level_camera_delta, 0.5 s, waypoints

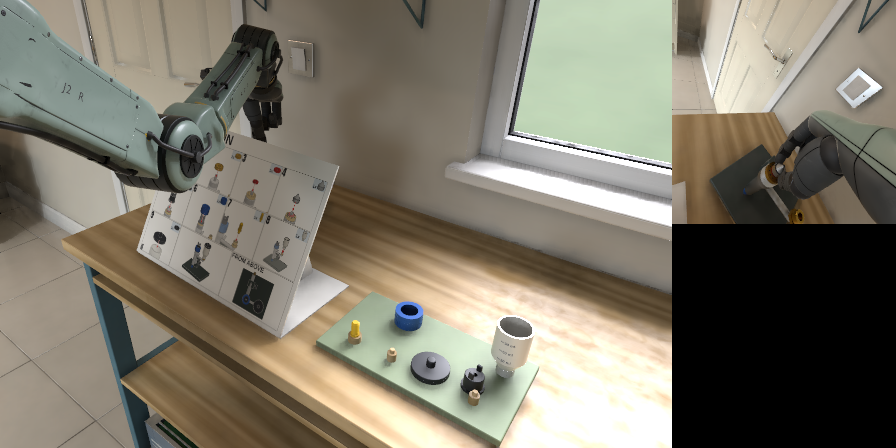R -168 379 1065, -1 100 4, -2 -4 100, 0, tips 9 43 148, 28 69 150, 8 53 91, -13 48 81. Camera 565, 1 49 87, 100 -2 0

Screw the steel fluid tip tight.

R499499499500500500508t511492501i493506500m500500500r500500500
